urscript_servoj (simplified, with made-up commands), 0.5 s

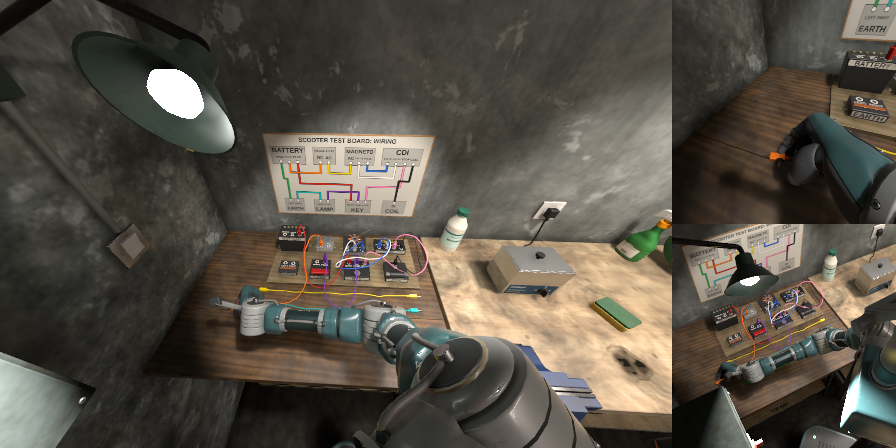R joints 28 22 -54 83 -9 -54 114, 622 -40 16, 39 45 -81, 76 -65 1, 0, tips 13 37 123, 17 57 125, 6 43 70, -10 40 62, -21 39 56. Torso joints 839. Base. Camera 119 -56 718, 58 -47 -66, -63 -77 0
servoj([0.4884, 0.3885, -0.9397, 1.4457, -0.1501, -0.9458, 1.9870])
rq_move(255)
set_thumb([0.013, 0.037, 0.123])
set_index([0.017, 0.057, 0.125])
set_middle([0.006, 0.043, 0.070])
set_ring([-0.010, 0.040, 0.062])
set_little([-0.021, 0.039, 0.056])
set_torso([0.839])
set_base([0.000, 0.000, 0.0000])

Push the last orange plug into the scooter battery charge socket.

servoj([0.5394, 0.4113, -0.9595, 1.5024, -0.0656, -1.0384, 1.9203])
rq_move(254)
set_thumb([0.020, 0.067, 0.109])
set_index([0.022, 0.027, 0.108])
set_middle([0.006, 0.043, 0.065])
set_ring([-0.010, 0.041, 0.058])
set_little([-0.021, 0.040, 0.052])
